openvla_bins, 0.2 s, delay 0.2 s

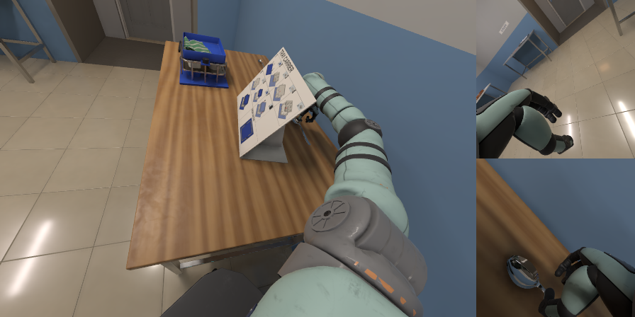R 311 -172 759, -29 63 72, 94 3 35, 13, tips 15 21 91, 15 57 92, 5 37 62. L -590 246 94, -19 62 76, 67 65 -36, 32, tips 12 -17 105, 18 -62 105, 4 -62 106. Base. Head -42 38. Camera 445, 19 -62 -76

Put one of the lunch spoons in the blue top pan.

126 132 134 128 129 128 44 128 128 128 128 128 128 128 128 128 128 128 128 128 128 128 101 128 128 128 128 128 128 128 128 128 128 128 128 128 128
